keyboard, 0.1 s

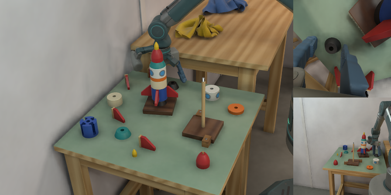R 18 803 1347, 4 100 1, -95 4 -30, 66. Base. Camera 823, -4 54 84, 100 7 0

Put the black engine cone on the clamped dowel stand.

> f2
